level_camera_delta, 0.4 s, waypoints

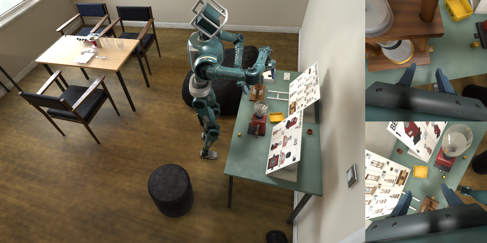R 459 1129 1273, 17 94 -31, -94 6 -32, 74. L 374 1397 1454, 41 86 -32, -61 -1 -79, 50. Base. Camera 2224, -10 76 64, 99 13 0

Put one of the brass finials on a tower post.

R510524361490456496500 L491515354499546499500
